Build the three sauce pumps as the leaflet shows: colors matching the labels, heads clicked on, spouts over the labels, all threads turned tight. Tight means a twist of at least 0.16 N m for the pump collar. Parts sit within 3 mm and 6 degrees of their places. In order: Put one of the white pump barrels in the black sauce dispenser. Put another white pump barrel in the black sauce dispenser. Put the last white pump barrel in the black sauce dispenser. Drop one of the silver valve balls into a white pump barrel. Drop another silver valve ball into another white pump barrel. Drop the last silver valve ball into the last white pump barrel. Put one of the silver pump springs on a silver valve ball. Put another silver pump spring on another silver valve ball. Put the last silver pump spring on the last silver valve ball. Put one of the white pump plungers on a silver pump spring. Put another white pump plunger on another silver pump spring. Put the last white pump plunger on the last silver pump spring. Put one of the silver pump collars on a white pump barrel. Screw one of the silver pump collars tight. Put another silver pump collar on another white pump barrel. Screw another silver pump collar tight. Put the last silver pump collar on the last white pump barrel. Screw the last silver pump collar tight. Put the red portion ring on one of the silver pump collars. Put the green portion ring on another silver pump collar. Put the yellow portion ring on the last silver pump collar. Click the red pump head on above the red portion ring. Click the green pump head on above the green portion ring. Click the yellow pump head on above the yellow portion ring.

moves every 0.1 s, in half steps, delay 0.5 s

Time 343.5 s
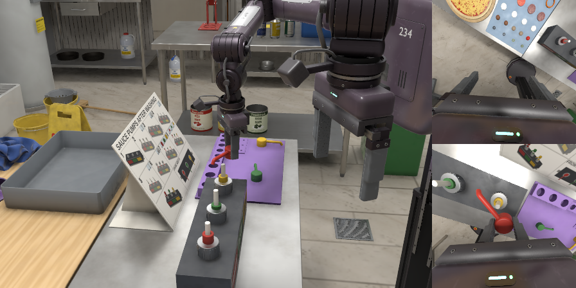C525 R506642530500600500450500586036e530550598 L542575390500600500469500595110e618501395

R482496423500430500500
R482496423500430500500
R482496423500430500500
R482496423497430501500
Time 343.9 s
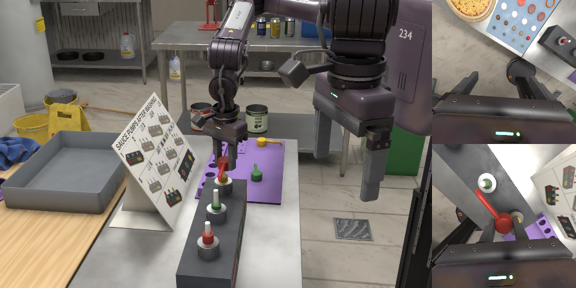C525 R501642513500600500413500549036e521544581 L542575390500600500469500595110e618502395

R481496425497430501500
R481496425500430500500
R481496425500430500500
R481496425499432502500
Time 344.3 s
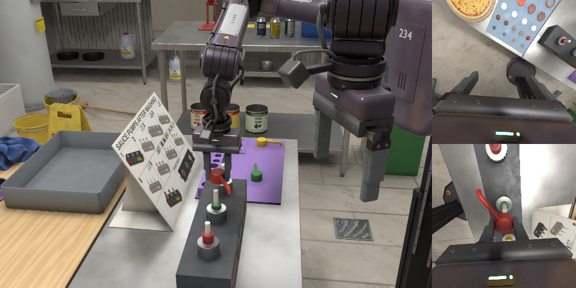C525 R497641497500600501400500504036e517542562 L542575389500600500469500595110e618502395

R482494430499436502500
R488494448499450502500
R492496467500466500500
R497498486498482499500
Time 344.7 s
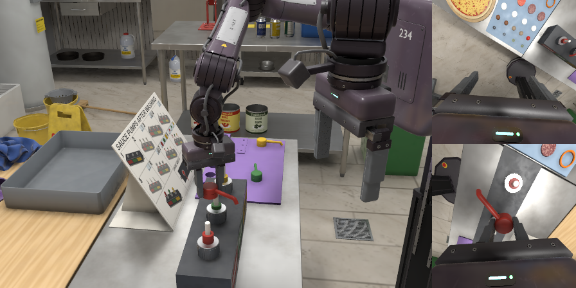C525 R493641480500600500412501452036e518541543 L542575389500600500469500595110e618502395

hold
hold
hold
hold
